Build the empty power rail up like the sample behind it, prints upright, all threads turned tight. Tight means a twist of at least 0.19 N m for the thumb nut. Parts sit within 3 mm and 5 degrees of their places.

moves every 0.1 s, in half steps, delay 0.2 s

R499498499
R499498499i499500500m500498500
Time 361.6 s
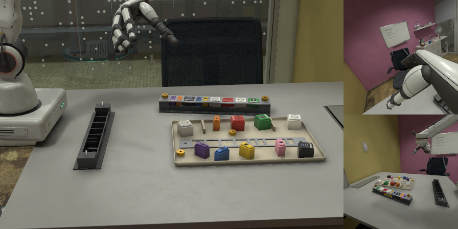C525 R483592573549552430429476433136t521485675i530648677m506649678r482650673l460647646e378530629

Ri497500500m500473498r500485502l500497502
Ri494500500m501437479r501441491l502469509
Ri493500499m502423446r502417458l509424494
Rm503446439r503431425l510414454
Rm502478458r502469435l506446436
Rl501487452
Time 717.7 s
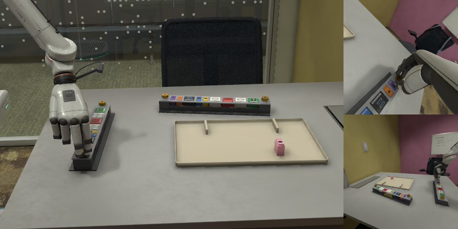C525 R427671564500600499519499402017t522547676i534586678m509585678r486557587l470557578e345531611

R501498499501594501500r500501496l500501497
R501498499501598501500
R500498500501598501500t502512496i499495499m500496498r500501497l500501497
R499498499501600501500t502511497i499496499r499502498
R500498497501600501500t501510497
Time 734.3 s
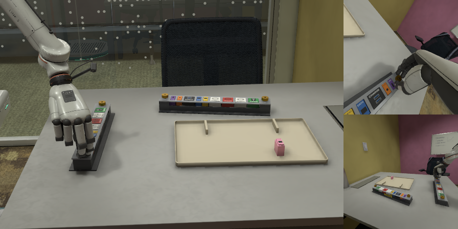C525 R427671564499600500544500410020t522546676i534587678m509586678r486557594l470556585e342530610

R501498499499552499500t501510497i499495499m500494498r500500496l501501496
R501498499500570500500r500500496
R503498500500582500500m500495498r500501496l501501497
R503498500500592500500t502511497r500501496l500501497
R501498499501596501500r499501496l500501497
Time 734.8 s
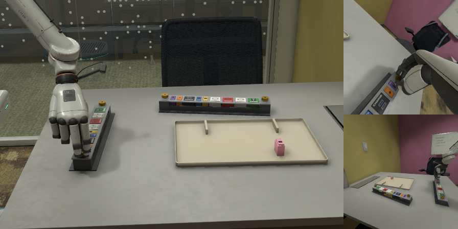C525 R427671564500600500512499401017t521547676i533586677m509585677r486557587l470557579e348532611

R501498499501600501500r499501496l500501497
R501498499501598501500
R501500499501598501500t504512497m499493498r500501497l500501497
R500500497501598501500
R499502499501602501500t504509498i499496499r500502498
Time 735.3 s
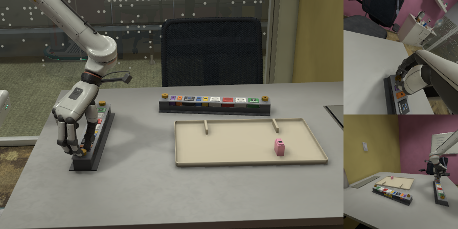C525 R428671564500600499429500429017t519548675i533585677m509586678r486558582l470558574e368542607

R497502497503600500500
R496502498503600500500
R497504500504598499500t506509498m500493497r499502500
R497504497501596499500t507505499i500499500m500496498r499501501l500500501
R496504496501588499500t504502500i500499500m501500500r500500501
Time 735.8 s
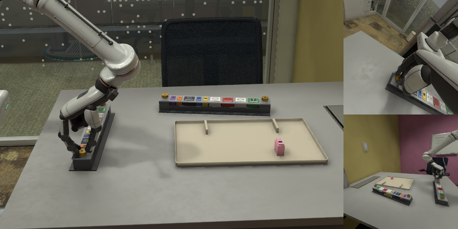C525 R428670563499600499401499515013t518550675i533584677m508584678r486560579l469559572e379554595

R496504498503570497500t500499500i499500500m500501501r501499500l501500500
R497504500503546497500t498499500i500501500m500502501l501500499
R497504500501522499500t500498500i500502500m499502500
Rt501498500i500502500m500502500
Rt501497500i500503500m500503500
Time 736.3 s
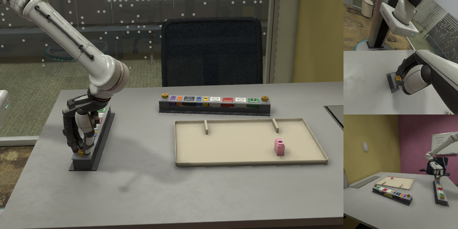C525 R428670563499600500434500576016t517548675i533585677m509585678r487560580l469559572e376555585

Ri500503500
Rt500498500i500501500
Rt501499500m500502500r499499502l500499502
R499498501500486500500t502499501i500501501m500502500r499500505
R499498501500462500500t502498501r499499505l500499506
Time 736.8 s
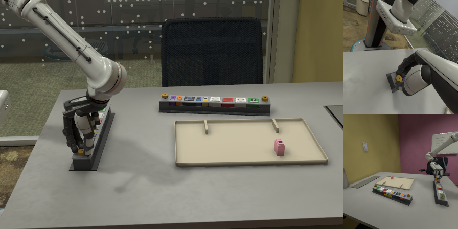C525 R428671563500600500436500577023t518545675i533589677m509589678r487560580l469559572e376555585

R500500503500436500500t502498501i500502500m500501500r500498510l502496506
R500500503500414500500i500501500l501498507
R500498503500398500500r500499507l501499506
R500498503497392500500
R500498503497392500500
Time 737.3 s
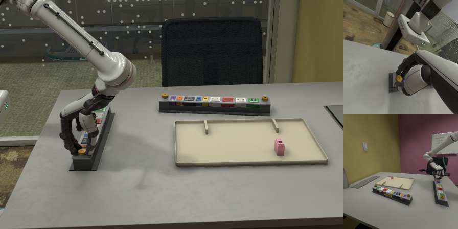C525 R428671563500600501409500542027t520542676i533591678m509591678r486557590l470555580e379555590

R500498503499392501500l500500501
R499498501499394501500t501505500i500495500m500495500
R499498501497396500500
R498498504497406500500t500505500i500495500m500495500
R497498503497422500500t500502499i500500499m500500499l501500500
